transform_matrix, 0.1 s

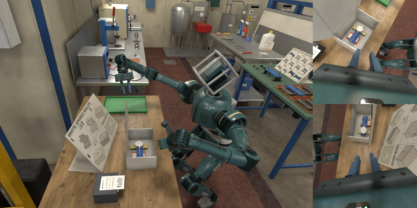R 528 -256 1102, 0 50 -87, 100 0 0, 28. L 487 185 1026, 0 -66 -75, -100 0 0, 28. Base. Camera 857 789 1721, -39 -74 -55, -90 44 5
right matrix: 0.004 1.000 0.001 0.528 0.868 -0.004 0.497 -0.256 0.497 -0.001 -0.868 1.102; gripper: 0.028
left matrix: 0.005 -1.000 0.000 0.487 -0.747 -0.004 -0.665 0.185 0.665 0.003 -0.747 1.026; gripper: 0.028
base: 0.000 0.000 0.000

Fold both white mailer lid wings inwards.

right matrix: 0.004 1.000 0.001 0.528 0.868 -0.004 0.496 -0.256 0.496 -0.001 -0.868 1.102
base: 0.007 0.033 -0.050
